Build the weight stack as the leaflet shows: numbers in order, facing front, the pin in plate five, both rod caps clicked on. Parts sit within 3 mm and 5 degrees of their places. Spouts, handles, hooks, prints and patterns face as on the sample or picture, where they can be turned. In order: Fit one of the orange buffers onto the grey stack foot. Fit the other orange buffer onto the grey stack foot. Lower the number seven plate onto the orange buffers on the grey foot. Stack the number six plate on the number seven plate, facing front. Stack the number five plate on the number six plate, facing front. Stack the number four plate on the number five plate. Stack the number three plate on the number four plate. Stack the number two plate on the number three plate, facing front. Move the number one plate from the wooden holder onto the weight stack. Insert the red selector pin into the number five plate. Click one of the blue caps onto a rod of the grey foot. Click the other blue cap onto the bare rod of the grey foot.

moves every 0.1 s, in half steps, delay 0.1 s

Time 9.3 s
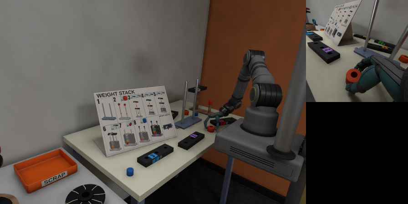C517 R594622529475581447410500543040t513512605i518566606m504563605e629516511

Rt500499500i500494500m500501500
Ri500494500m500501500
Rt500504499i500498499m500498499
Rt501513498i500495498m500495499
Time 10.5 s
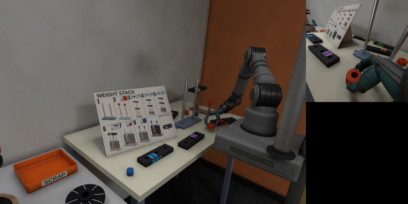C517 R593615530474581448410500544035t513513604i518561605m503562605e628512509

R467384512500506500500t501516497i499490498m500494498
R463378515499508502500t502517497i499489498m500493498
R462376516499508502500t502518497
R460376516497510501500
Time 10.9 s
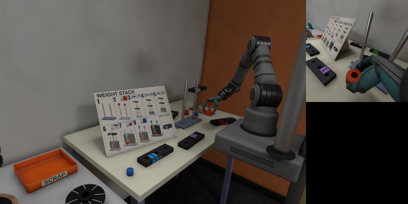C517 R587594532472581449412500548035t513513604i518561605m503561605e625499497

R460376516498510499500
R458378516500510500500
R455380517499510502500
R449382521499512502500
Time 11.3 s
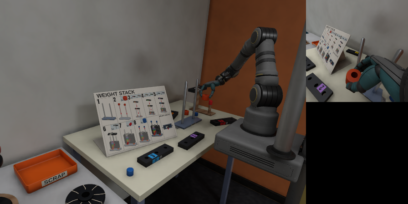C517 R579571535469581451415500553035t513514605i518561606m503561605e621491484

R443386522499514502500
R433394526500518500500
R420408528499520502500
R409438536499520502500
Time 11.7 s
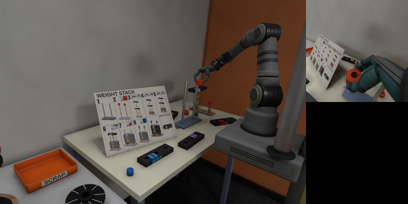C517 R568550540465581454421500561035t513514605i518561606m503561605e619487476

R407470540499516502500
R429504533500512500500
R455524522
R481526510t500517497i500489497
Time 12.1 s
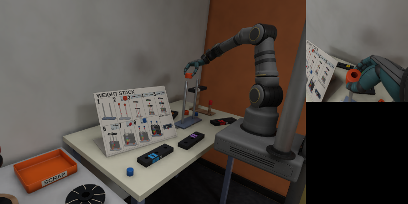C517 R554544546460581457427501568035t513514605i518561606m503561605e616488478

hold
hold
hold
hold
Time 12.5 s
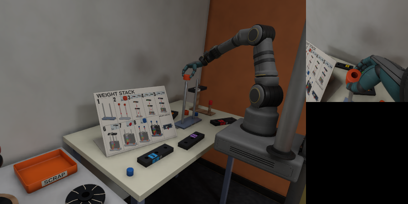C517 R552547546460581457427500568035t512513605i518561605m503561605e616489480

R500502500502500501500
R500502500504500500500
R500504500507500499500
R500504500507500499500
R500510500507500499500
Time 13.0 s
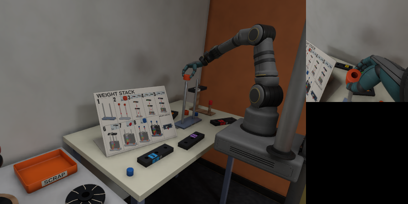C517 R552547546460582459427499568035t512513605i518561605m503561605e616489479

R500516500
R499520502503500499500
R499524502
R499526502
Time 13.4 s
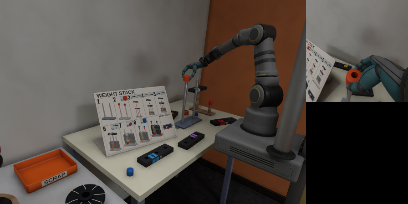C517 R552549547460583462427497568035t512513605i518561605m503561605e616488478

R500532500
R499550502
R499572502
R499592502
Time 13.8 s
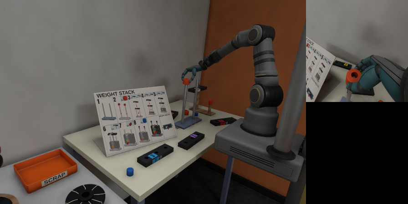C517 R552554547460584462427496568035t512513605i518561605m503561605e616489480

R501602503
R499606502
R499608502t502518497i499490498m501493498
R499608502
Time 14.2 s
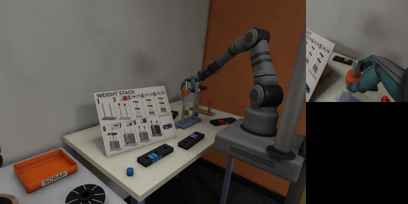C517 R552572547460583462427497568035t512513605i518561605m503561605e615493488

R499608502
R499608502
R499608502
R499608502
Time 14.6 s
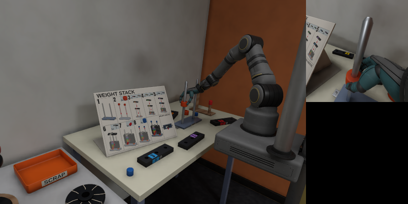C517 R552591547461583462427497568035t514513605i517561605m504561605e614500498

R499606502
R497598501
R499586502
R499564502
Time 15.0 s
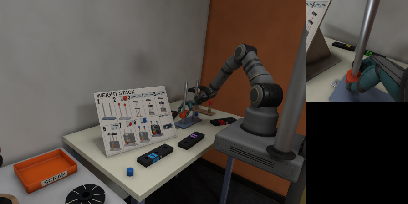C517 R552610547461583461427497568035t514513605i517561605m504560605e615511508

R499542502
R498522499t499519496
hold
hold
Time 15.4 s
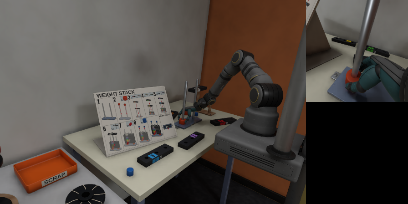C517 R552619547461584462427497568035t514513605i517560605m504560605e615518512

hold
R499502502t499509499i500495499m500497499
Rt501500500i500499500m500499500
R501500503t500499500i500501500m500501500
R501500503t500499500i500502500m500502500
Rt500499500i500503500m500503500
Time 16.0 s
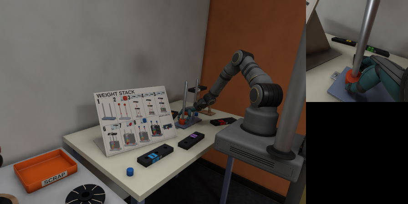C517 R552619547461584462427497568038t514511605i518561605m504561605e615518512

R501498503t500498500i500503500m500503500
R504488505t499493500i500509500m500510500
R510474507501500498500t499491500i500512500m500512500
R516446513505496496500t499494500
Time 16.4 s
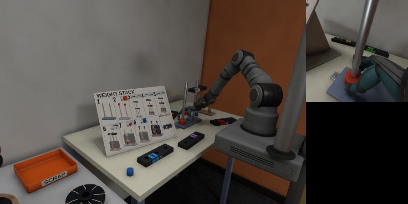C517 R552618547461584462427497568045t514508605i518566605m504566605e615517512

R519416515507492495500t500498500
R519392512509486491500
R514378507513482489500t500501500
R510372503516480486500
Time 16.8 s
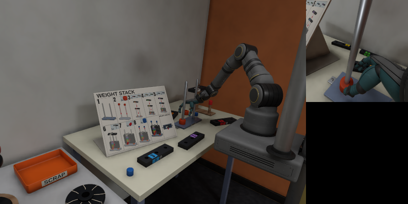C517 R555604550465586464424496565060t513502605i518575605m504575605e615508505

R505372498519478485500
R498376504521474486500
R490382511523472485500
R480396521526470484500
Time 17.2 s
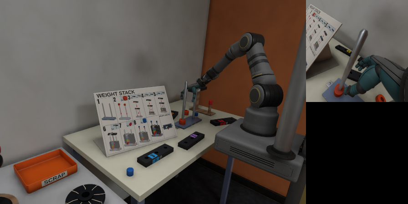C517 R557581550477593470416497554060t513503605i518575605m504575605e613496492

R472410528528468485500
R466426536530468486500
R460438542529468488500
R456450545530470491500
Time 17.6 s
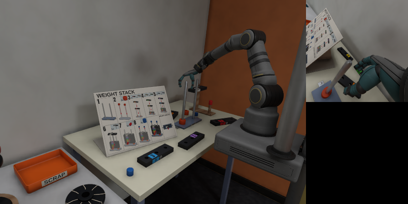C517 R553563555491598484407497536060t513503605i518575605m504575605e611494488

R455458549531470491500
R454466550531470493500
R457472548528472494500
R465482538522478498500
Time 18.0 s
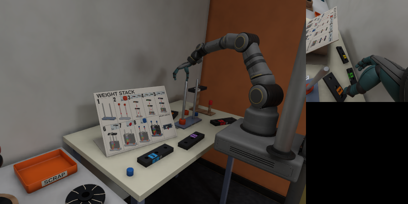C517 R545554564499600502401498516060t513503605i518575605m504575605e606498493

R476488528516486499500
R487496516
R495500506504498500500
hold
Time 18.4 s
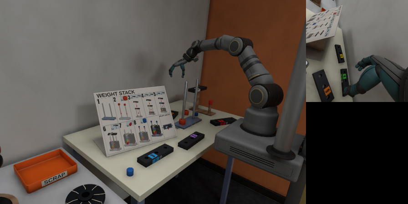C517 R540551571499599512400499505060t513503605i518575605m504575605e603502497

hold
hold
B499497500
B495489500
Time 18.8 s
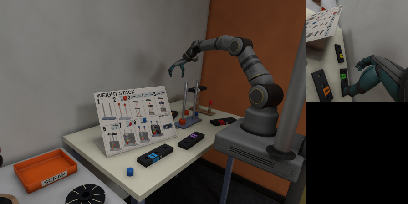C517 R540551571499599513400499505060t513503605i518575605m504575605e603502497

B489477500
B483464500
B478454500
B475448500
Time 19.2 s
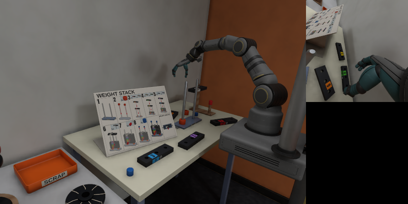C517 R548551574500599513400499505060t513503605i518575605m504575605e612502501

B474444500
B473442501
B474444501
B476450500
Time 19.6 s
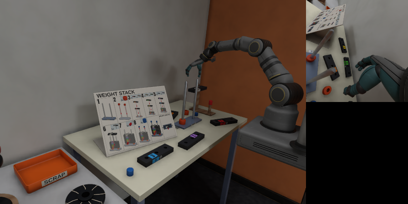C517 R572551584499599513400499505060t513503605i518575605m504575605e636502510

B480457500
B485467500
B490479500
B496491500
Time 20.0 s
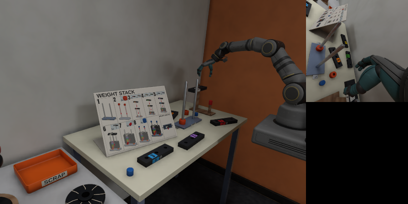C517 R592551591499599513400498505060t513503605i518575605m504575605e655502518

hold
hold
hold
hold
